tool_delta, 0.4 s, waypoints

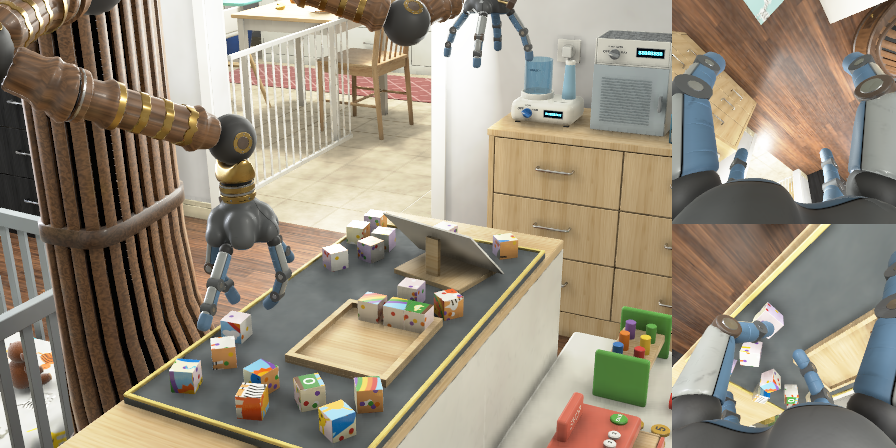R -175 709 1446, 4 100 -4, 91 -5 -42, 47, tips 0 -33 179, 146 0 158, 0 34 179, -147 0 157. L 384 511 2456, 0 100 0, -39 0 -92, 195, tips 0 110 179, 110 0 179, 0 -110 179, -110 0 179. Base. Camera 801, -1 37 93, 100 4 0

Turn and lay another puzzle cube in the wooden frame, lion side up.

R479474507506499499501t500501499i500500500m500500500r501500501 L500499500500500500500 B500500500
